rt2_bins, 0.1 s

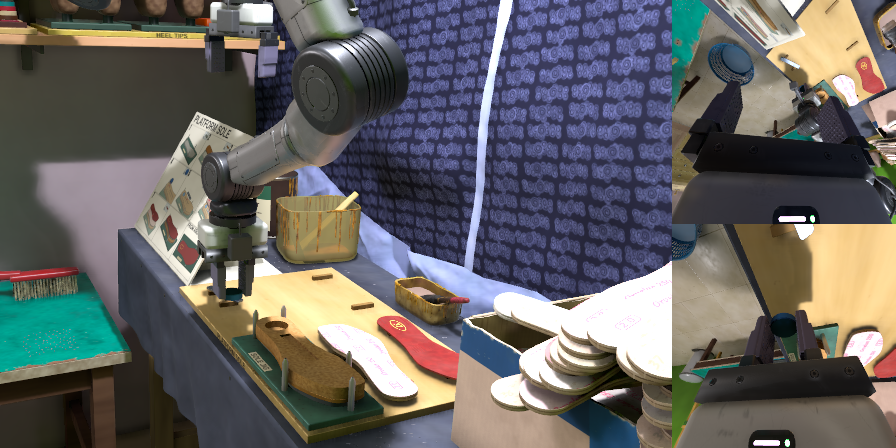R 190 -185 77, 0 0 -100, 80 -61 0, 29. L 374 -66 388, 0 0 -100, 0 -100 0, 94. Camera -696 -827 493, 85 45 -27, 48 -88 5

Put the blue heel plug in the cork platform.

0 124 114 132 128 128 128 192 128 128 128 128 128 128 0
